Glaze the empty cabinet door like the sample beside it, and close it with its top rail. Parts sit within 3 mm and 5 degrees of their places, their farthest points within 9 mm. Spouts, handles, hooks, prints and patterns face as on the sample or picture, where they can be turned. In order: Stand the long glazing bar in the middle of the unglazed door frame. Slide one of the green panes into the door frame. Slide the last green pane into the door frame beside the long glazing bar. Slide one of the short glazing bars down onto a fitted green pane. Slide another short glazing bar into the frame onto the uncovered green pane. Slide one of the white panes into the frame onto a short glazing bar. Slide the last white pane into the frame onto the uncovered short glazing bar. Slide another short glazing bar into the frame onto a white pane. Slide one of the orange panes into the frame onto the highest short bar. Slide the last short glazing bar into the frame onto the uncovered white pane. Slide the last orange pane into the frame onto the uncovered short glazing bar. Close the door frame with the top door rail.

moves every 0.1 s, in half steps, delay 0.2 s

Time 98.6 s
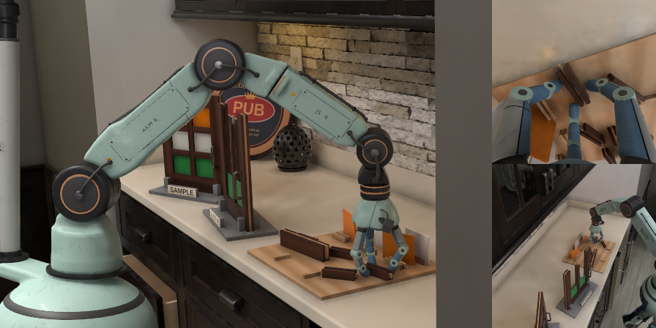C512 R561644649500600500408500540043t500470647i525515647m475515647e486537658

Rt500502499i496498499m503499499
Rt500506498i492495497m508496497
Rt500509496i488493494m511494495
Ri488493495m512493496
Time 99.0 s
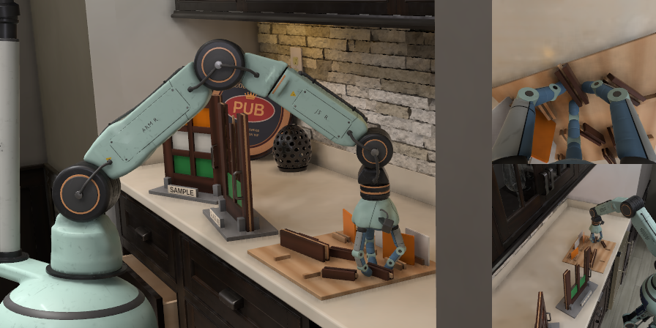C512 R561644649500600500408500540029t500477646i520511647m480511646e486537658

Rm509496497
Ri488492494m506501498
Rt500503499m505503499
Rm505504499
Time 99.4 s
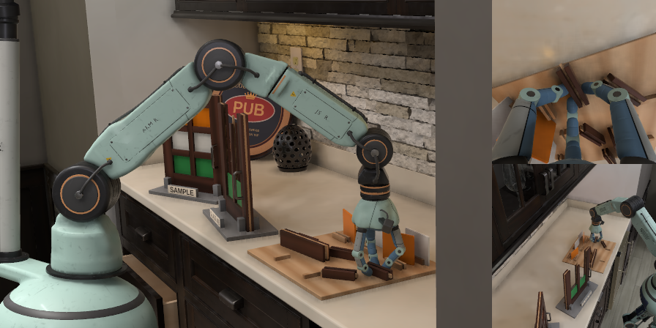C512 R561644649500600500408500540019t500483644i518511646m487504644e486538658

Ri489492495
R500498500m506504499
R500486500i489491495
R500472500
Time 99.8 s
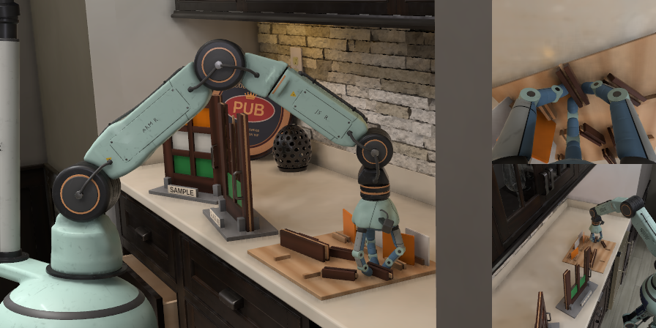C512 R561644649500600500408500540019t500483645i518511646m487505644e486537657

R500466500
R500468500t500504498i487493494m505499497
R500480500
hold
